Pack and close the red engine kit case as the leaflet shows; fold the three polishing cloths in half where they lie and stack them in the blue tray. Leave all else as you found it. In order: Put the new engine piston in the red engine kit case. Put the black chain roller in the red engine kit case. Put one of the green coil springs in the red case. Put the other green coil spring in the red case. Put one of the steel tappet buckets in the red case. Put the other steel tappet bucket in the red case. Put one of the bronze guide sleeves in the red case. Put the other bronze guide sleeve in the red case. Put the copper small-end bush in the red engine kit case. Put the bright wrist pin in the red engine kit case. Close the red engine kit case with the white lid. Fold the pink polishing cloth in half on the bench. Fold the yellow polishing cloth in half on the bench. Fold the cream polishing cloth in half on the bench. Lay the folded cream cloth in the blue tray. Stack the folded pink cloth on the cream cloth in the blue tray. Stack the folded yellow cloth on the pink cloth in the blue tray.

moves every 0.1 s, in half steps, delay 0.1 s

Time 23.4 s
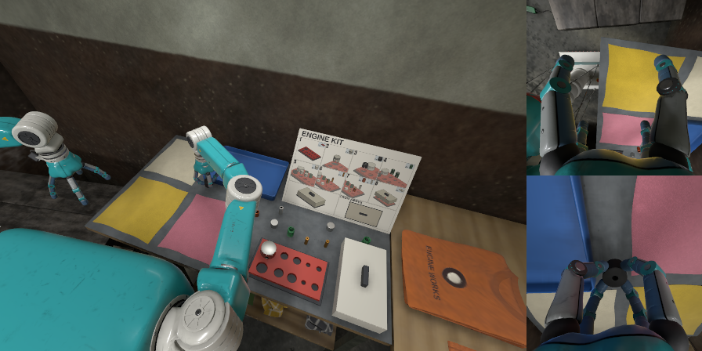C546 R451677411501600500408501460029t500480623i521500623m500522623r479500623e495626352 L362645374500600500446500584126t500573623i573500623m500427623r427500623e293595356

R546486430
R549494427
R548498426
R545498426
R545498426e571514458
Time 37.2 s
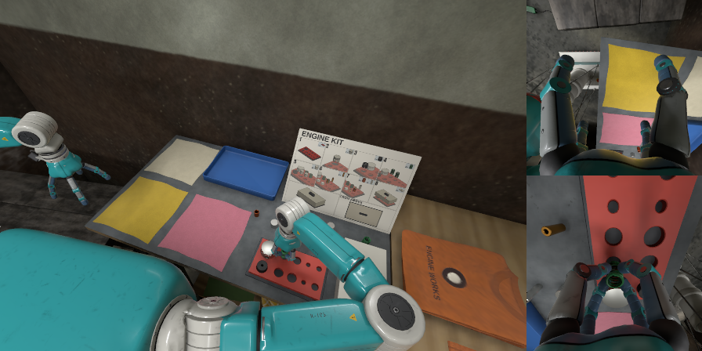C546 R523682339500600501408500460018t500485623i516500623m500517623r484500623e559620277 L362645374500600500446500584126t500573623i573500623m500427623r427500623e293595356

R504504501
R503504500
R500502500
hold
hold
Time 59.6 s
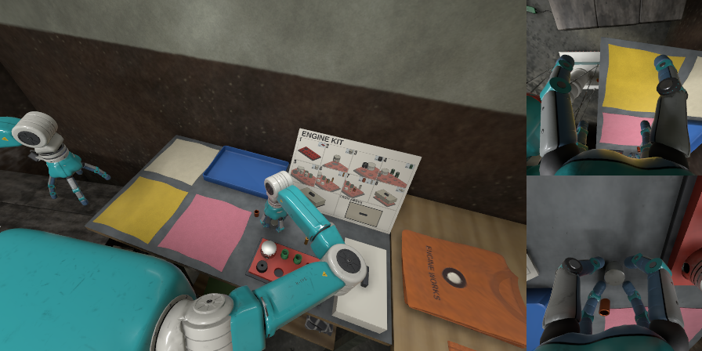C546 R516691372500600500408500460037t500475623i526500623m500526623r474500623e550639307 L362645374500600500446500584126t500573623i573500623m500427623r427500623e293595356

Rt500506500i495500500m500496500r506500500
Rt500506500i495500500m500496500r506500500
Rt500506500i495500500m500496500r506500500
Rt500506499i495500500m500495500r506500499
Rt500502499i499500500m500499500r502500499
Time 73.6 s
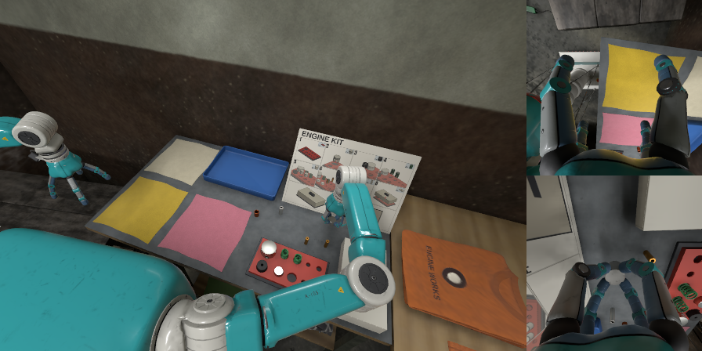C546 R565676365501600500408501460022t500484623i518500622m500520623r482500622e557626292 L362645374500600500446500584126t500573623i573500623m500427623r427500623e293594356

R450496440
R448498439
R448498439
R448498439
R450498440
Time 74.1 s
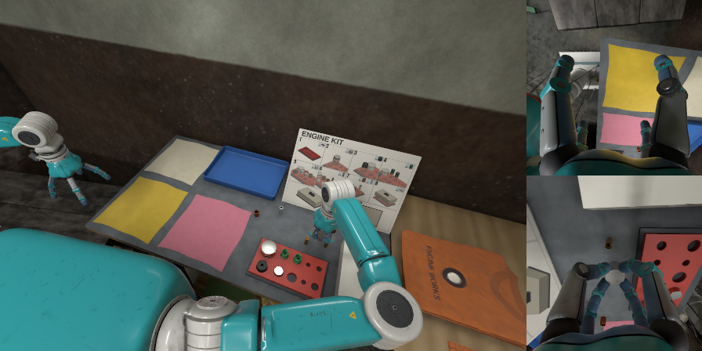C546 R551676348501600501408501460022t500484623i518500622m500520623r482500622e559618276 L362645374500600500446500584126t500573623i573500623m500427623r427500623e293594356

R450498440
R448498439
R448498439
R448498439
R451498441
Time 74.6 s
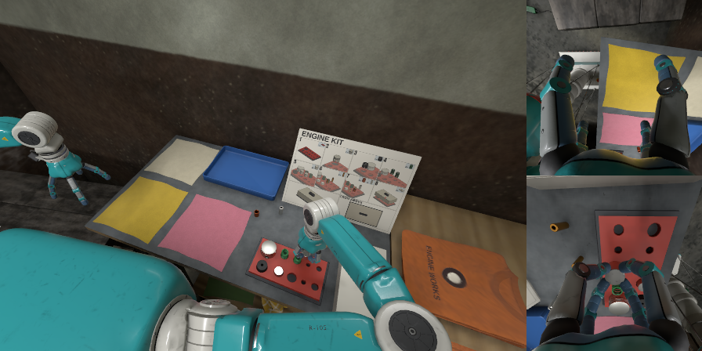C546 R537676332500600501408500460022t500484623i518500622m500520623r482500622e556602264 L362645374500600500446500584126t500573623i573500623m500427623r427500623e293594356

R455502446500500500500
R460510453
R475524469
R489534486
R499532496
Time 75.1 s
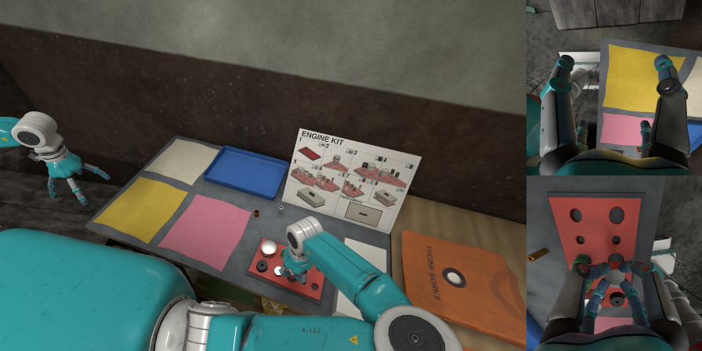C546 R528681322500600501408500460022t500484623i518500622m500520623r482500622e553595261 L362645374500600500446500584126t500573623i573500623m500427623r427500623e293594356

R500522500
R500512500
R500506500
hold
hold
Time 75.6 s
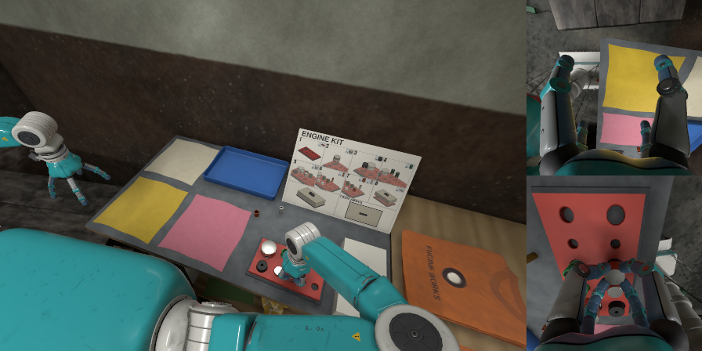C546 R528685322500600501408500460022t500484623i518500622m500520623r482500622e554598262 L362645374500600500446500584126t500573623i573500623m500427623r427500623e293594356

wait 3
R500498497
hold
R500500497
R500502500
R500504500
R500504500
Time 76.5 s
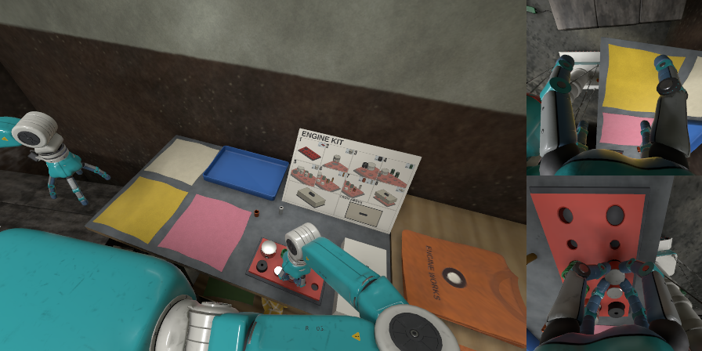C546 R528685322500600501408500460022t500484623i518500622m500520623r482500622e554599262 L362645374500600500446500584126t500573623i573500623m500427623r427500623e293594356

R500504497
R500506497
R499506499
R500504500
R501502499
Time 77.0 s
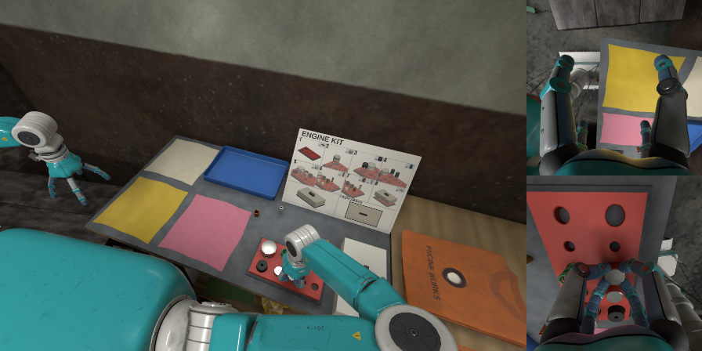C546 R528687322500600501408500460022t500484623i518500622m500520623r482500622e555600262 L362645374500600500446500584126t500573623i573500623m500427623r427500623e293594356

R500502500
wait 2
Rt500509496i489501495m500485493r512501495
hold
R500498497t500507497i491501496m500489495r509501496
Rt500502499i497500499m500496499r503500499
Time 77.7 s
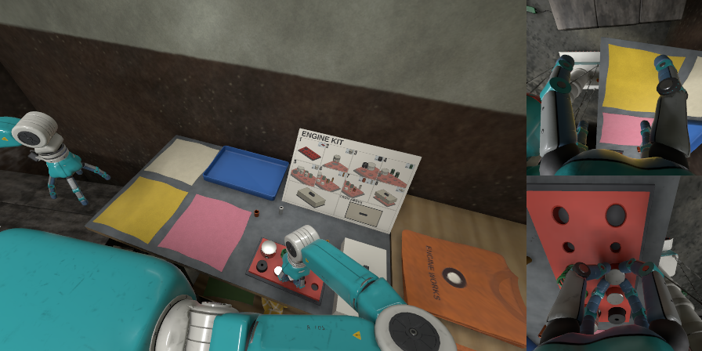C546 R528688322500600501408500460022t500484623i518500622m500519623r482500623e555601262 L362645374500600500446500584126t500573623i573500623m500427623r427500623e293594356

Rt500499500i501500500m500501500r499500500
Rt500498500i502500500m500502500r498500500
Rt500497500i503500500m500503500r497500500
Rt500496500i504500500m500504500r496500500
Rt500492500i507500500m500507500r493500500
Ri505500500m500504500r495500500
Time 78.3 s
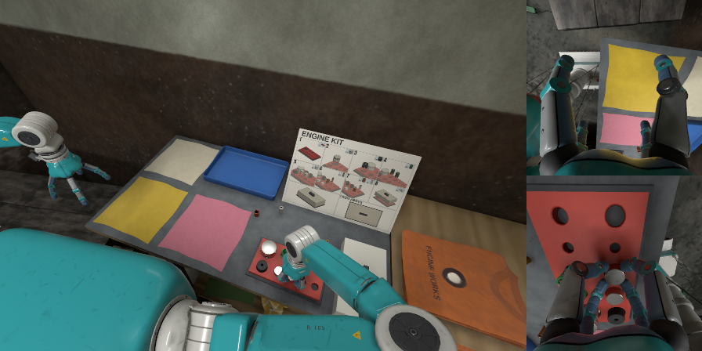C546 R528688322500600501408500460031t500479623i522500623m500523623r478500623e555601262 L362645374500600500446500584126t500573623i573500623m500427623r427500623e293594356

hold
Ri502500500
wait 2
R500494500t500505500i496500500m500495500r504500500
R500488500
R500478500r504500500
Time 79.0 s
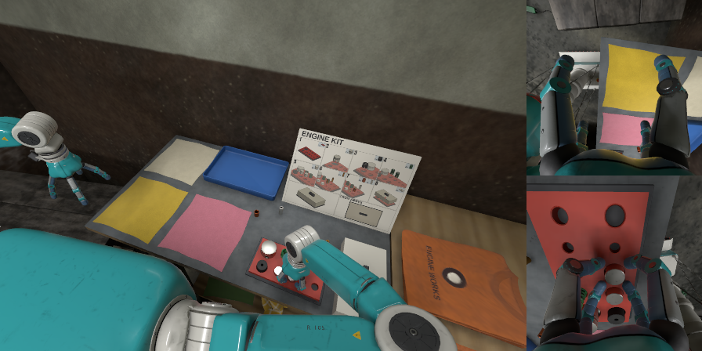C546 R528687322500600501408500460034t500477623i524500623m500524623r476500623e555600262 L362645374500600500446500584126t500573623i573500623m500427623r427500623e293594356

R499468499t500504499i496500499m500496499r504500499
R500456500t500500499i499500500m500499500r501500500
R503448509t500499500
R515460533i500500501
R529478558
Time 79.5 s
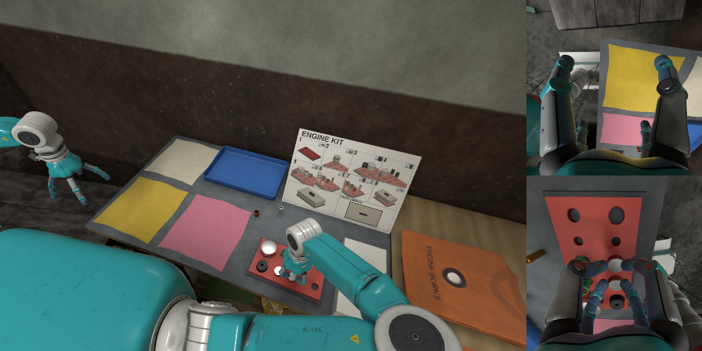C546 R529677323500600501408501460030t500478623i522500623m500522623r478500623e553596261 L362645374500600500446500584126t500573623i573500623m500427623r427500623e293594356

R536490574
R537494578
R536496574
R535498570
R530502560
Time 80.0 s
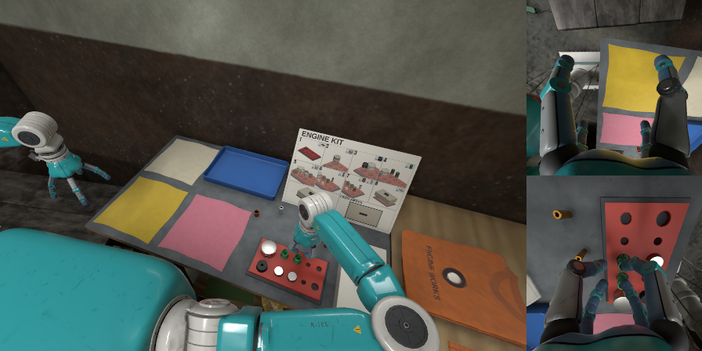C546 R539676343500600500408500460030t500478623i522500623m500522623r478500623e559619275 L362645374500600500446500584126t500573623i573500623m500427623r427500623e293594356

R523506550
R515512533
R510516519
R504512507
R501506501
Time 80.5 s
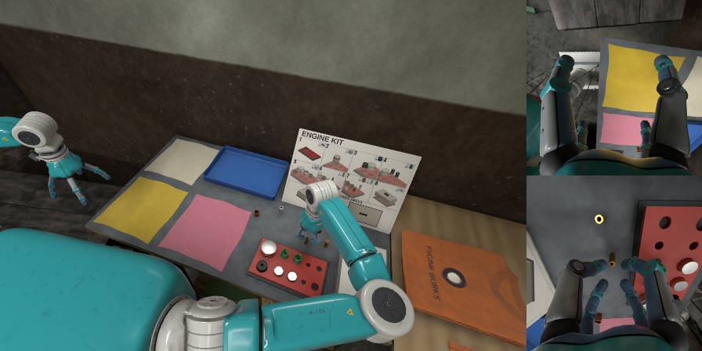C546 R544679353500600500408500460030t500478623i522500623m500522623r478500623e559626282 L362645374500600500446500584126t500573623i573500623m500427623r427500623e293594356

R500502497500500500500
hold
hold
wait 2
R500500500t500502499i497500499m500498499r501500499
R500502500t500505498i492500497m500493497r507500498
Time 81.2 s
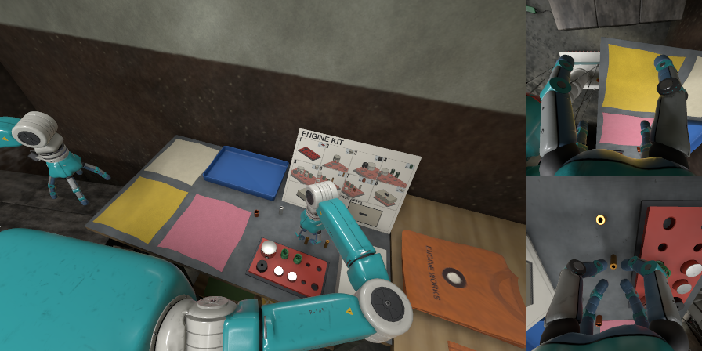C546 R544680353500600500408500460030t500478623i521500623m500521623r478500623e559626282 L362645374500600500446500584126t500573623i573500623m500427623r427500623e293594356

R500508500t500501500i498500500m500499500r501500500
R500514500t500503499i495500498m500495498r505500498
R500520500t500506498i492500497m500492497r508500497
R500522500t500500501i499500500m500500501r500500501
R500518500t500502499i497500499m500497499r503500499
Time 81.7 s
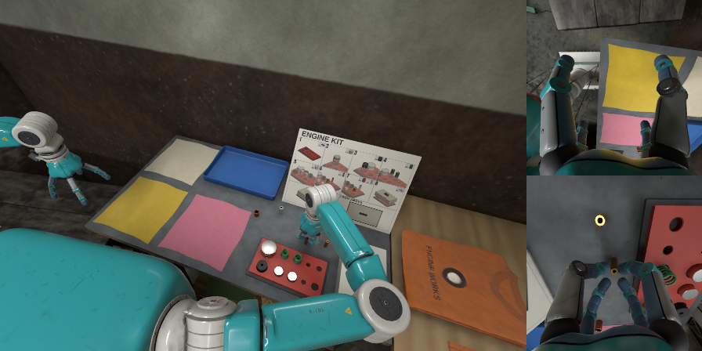C546 R544685354500600500408500460016t500484621i513500620m500514620r486500620e559628283 L362645374500600500446500584126t500573623i573500623m500427623r427500623e293594356

R501514499t500498501i503500502m500503502r497500502
R500508497t500498501i505500502m500504502r497500502
R499504499m500504502
hold
hold
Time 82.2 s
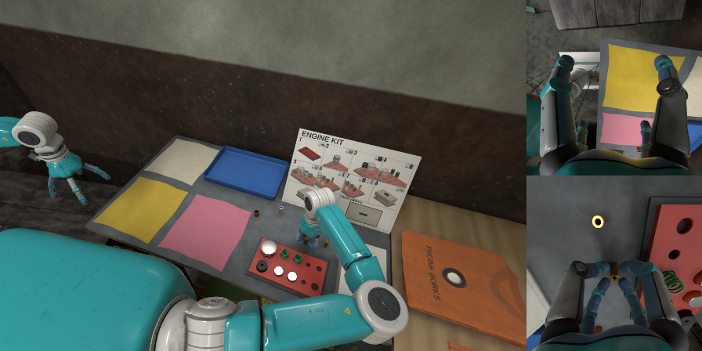C546 R544688354500600500408500460024t500481623i519500623m500518623r482500623e559629283 L362645374500600500446500584126t500573623i573500623m500427623r427500623e293594356

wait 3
Rt500505500i496500500m500496500r505500500
hold
Rt500505500i495500500m500495500r505500500
Rt500505500i495500500m500495500r506500500
Rt500505500i495500500m500495500r505500500
Rt500505500i495500500m500495500r506500500
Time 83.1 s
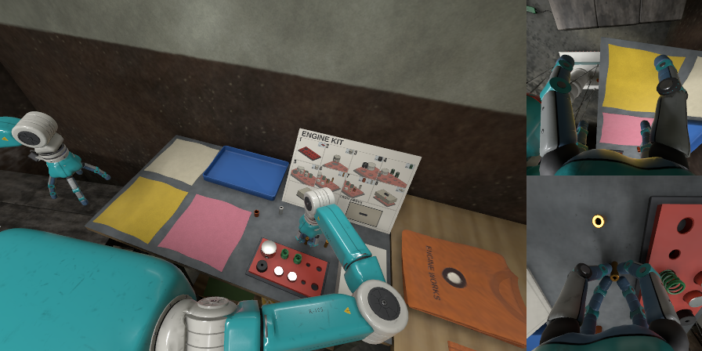C546 R544688354500600500408500460012t500488623i513500623m500513623r488500624e559629283 L362645374500600500446500584126t500573623i573500623m500427623r427500623e293594356

Rt500505500i495500500m500495500r506500500
Rt500502499i496500498m500496498r505500498
Rt500506496i491500495m500491495r510500494
Rt500507495i489500493m500489493r511500492
Ri490500494m500490494
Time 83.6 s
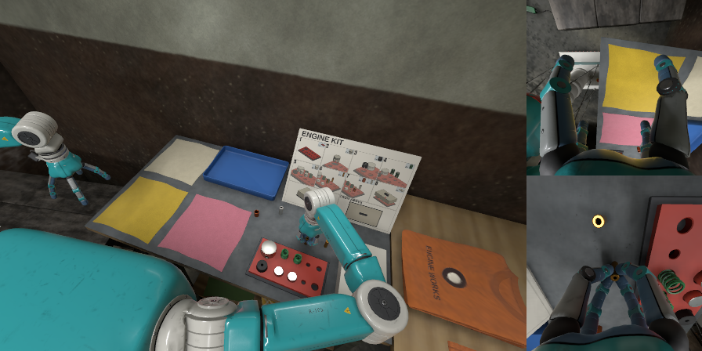C546 R544687354500600500408500460008t500490623i511500623m500511623r491500624e559629283 L362645374500600500446500584126t500573623i573500623m500427623r427500623e293594356

Rr510500494
Rm500491495
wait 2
R501494499
R500490497
R499482499
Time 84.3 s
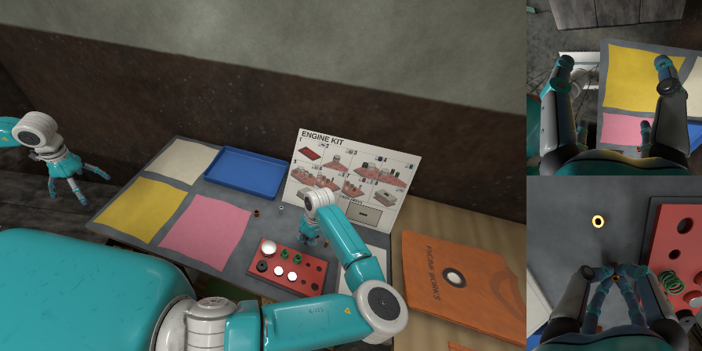C546 R544687354500600500408500460007t500490623i511500623m500511623r491500623e559629282 L362645374500600500446500584126t500573623i573500623m500427623r427500623e293594356

R499472499
R500460500
R499450496
R497446480
R498450463
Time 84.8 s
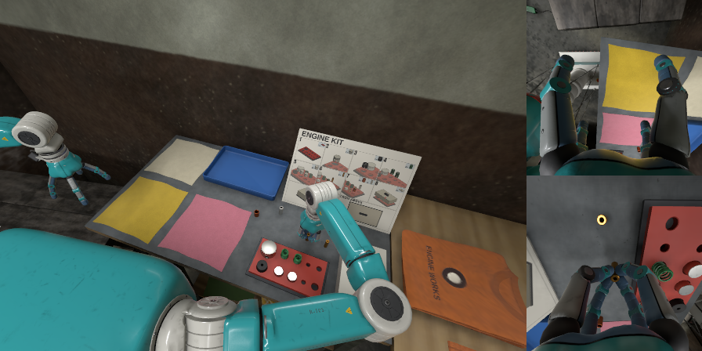C546 R544677352500600500408501460007t500490623i511500623m500511623r491500623e559624281 L362645374500600500446500584126t500573623i573500623m500427623r427500623e293594356

R496470442
R497488428
R495500426
R495508435
R498522458
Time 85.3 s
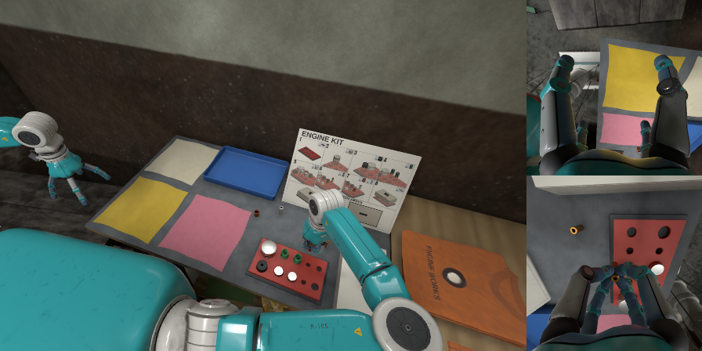C546 R543674337500600500408501460007t500490623i511500623m500511623r491500623e557605265 L362645374500600500446500584126t500573623i573500623m500427623r427500623e293594356

R499534479
R501534493
R500524497
R500512500
R500506500
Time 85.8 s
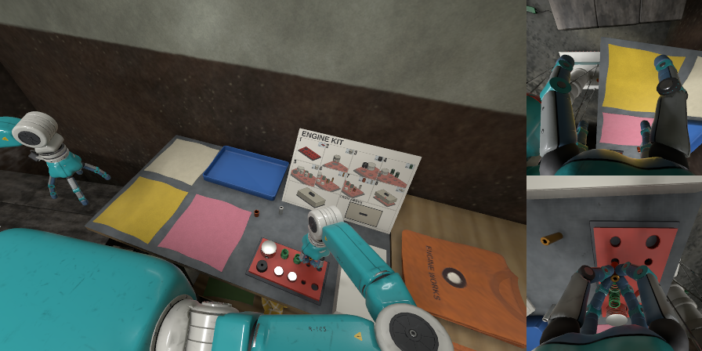C546 R542681332500600500408500460007t500490623i511500623m500511623r491500623e557606264 L362645374500600500446500584126t500573623i573500623m500427623r427500623e293594356

R501502499
hold
hold
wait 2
R499500499
R497500497
